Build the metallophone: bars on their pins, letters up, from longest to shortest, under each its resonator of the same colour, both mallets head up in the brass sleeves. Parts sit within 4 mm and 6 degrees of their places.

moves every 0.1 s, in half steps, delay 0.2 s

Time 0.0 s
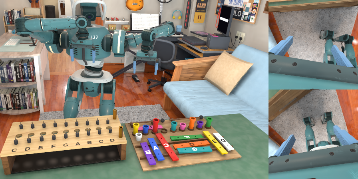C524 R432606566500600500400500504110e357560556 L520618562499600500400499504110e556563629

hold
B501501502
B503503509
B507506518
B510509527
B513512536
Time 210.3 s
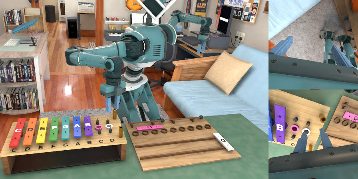C524 R485634483499600499567501575036e428588531 L627608666499600500449499414110e585554729

R561518537500464500500e515494468
R556532535502464499500e520496465
R553544532502466499500e520496465
R551550533502466499500e525492461
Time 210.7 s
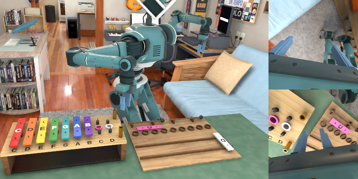C524 R499637492499600499544501590036e432587523 L627608666499600500449499414110e585554729

R550550531502464499500e528492458
R550550531500464500500
R550550531499466498500
R550550531501466497500
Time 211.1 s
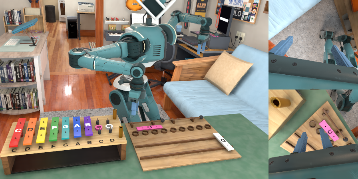C524 R510648499499600500518500598036e439585513 L627608666499600500449499414110e585554729

R548548532502464499500
R545546529500468500500
R541542524500472500500
R529534516500478500500
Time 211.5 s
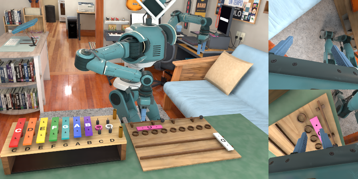C524 R521659507499600501490499600036e451583501 L627608666499600500449499414110e585554729

R515526509499484498500
R504516505501492497500
hold
R500500500500500500500
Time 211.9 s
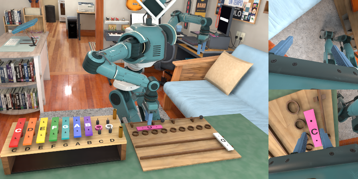C524 R526666510499600500476499597036e458583496 L627608666499600500449499414110e585554729

hold
R500502500
R503512501
R504522500500498500500
R502528499
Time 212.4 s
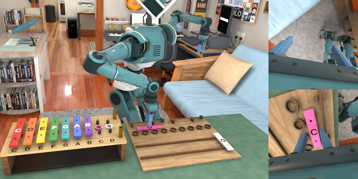C524 R527668510500600501475499597036e459583496 L627608666499600500449499414110e585554729

R500530500
R500526500
R499520498
R500510500
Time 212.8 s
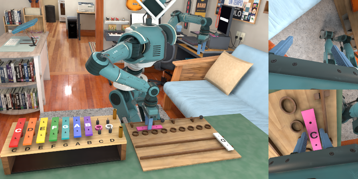C524 R527674510499600501474499597036e463584494 L627608666499600500449499414110e585554729

hold
hold
R500500500500500500485
hold
hold
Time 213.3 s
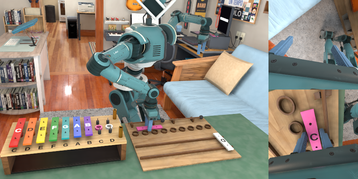C524 R527675510499600501474499597036e463584494 L627608666499600500449499414110e585554729

hold
hold
hold
R499476498500504500500
R497450497500510500500
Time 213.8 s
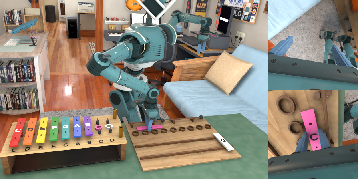C524 R527675510499600501474499597029e463584494 L627608666499600500449499414110e585554729

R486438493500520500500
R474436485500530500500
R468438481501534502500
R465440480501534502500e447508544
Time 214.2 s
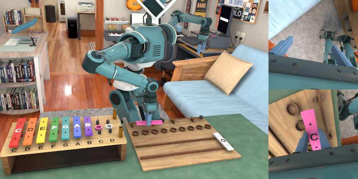C524 R524663508500600500489500599029e453582500 L627608666499600500449499414110e585554729

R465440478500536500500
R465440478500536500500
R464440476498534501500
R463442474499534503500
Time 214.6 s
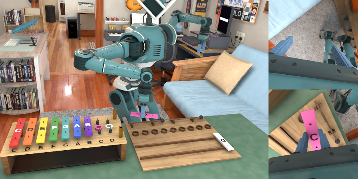C524 R516649503500600501517499599029e442584510 L627608666499600500449499414110e585554729

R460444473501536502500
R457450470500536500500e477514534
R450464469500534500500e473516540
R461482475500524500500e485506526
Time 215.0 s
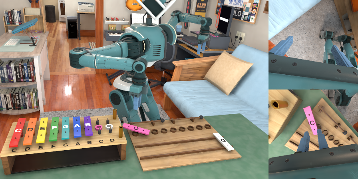C524 R507636497500600500543500590021e435586518 L627608666499600500449499414110e585554729

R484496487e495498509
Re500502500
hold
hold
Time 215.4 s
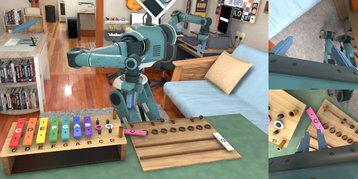C524 R502634494500600500552500585021e433587522 L627608666499600500449499414110e585554729

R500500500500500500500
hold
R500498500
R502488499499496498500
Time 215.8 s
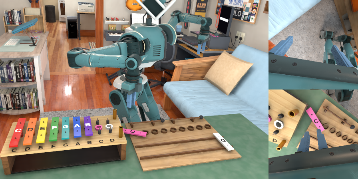C524 R502634494500600500552500585021e433587522 L627608666499600500449499414110e585554729

R504484500501492497500
R511524500502486495500
R516570497503478492519
R516590497505474491500e501502497
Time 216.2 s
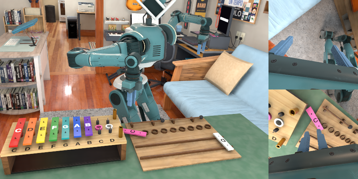C524 R504634493502600501547498588021e433587521 L627608666499600500449499414110e585554729

R515590500503474492500e507502491
R515584500502476490500e510498487
R513576499503480492500e511500485
R508558499501484493500e510500487
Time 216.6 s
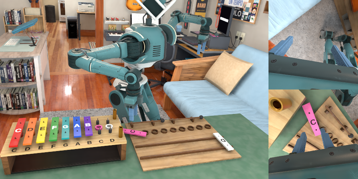C524 R507654493508600505528493596040e434587519 L627608666499600500449499414110e585554729

R506540499500488496500e505502491
R503520501e504500494
Re500502500
hold
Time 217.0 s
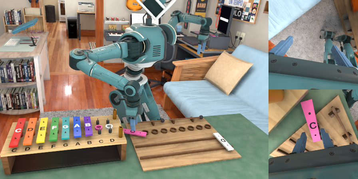C524 R508664493510599507520491598040e436587517 L627608666499600500449499414110e585554729

hold
R503506501496498506500
R506512504492498512500
R506514504490500513500
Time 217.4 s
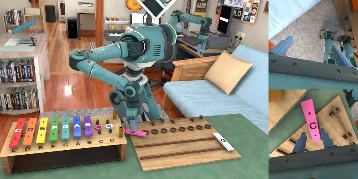C524 R509664493508599506519493598040e437587516 L627608666499600500449499414110e585554729

R504516505490498513500
R503522503
R502528499499500503500
R499526498
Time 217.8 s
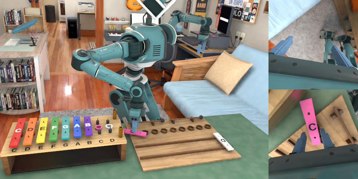C524 R510668494500600500518500598040e441586510 L627608666499600500449499414110e585554729

R500520500
R500512500
hold
hold
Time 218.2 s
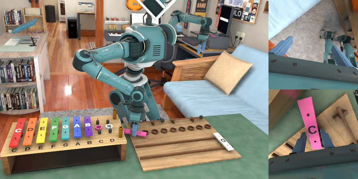C524 R510673494499600500519500598040e444585508 L627608666499600500449499414110e585554729

R500498500500500500481
hold
hold
hold
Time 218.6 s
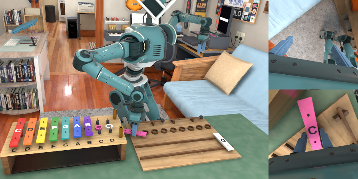C524 R510673494499600500519500598030e443585508 L627608666499600500449499414110e585554729

hold
hold
R500472500
R500440500
R501414502
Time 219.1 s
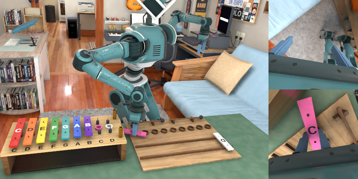C524 R510670494499600500519500598029e443585509 L627608666499600500449499414110e585554729

R501400502
R498394501e484506520
R495396498500502500500e491510515
R488410492500510500500e492510512
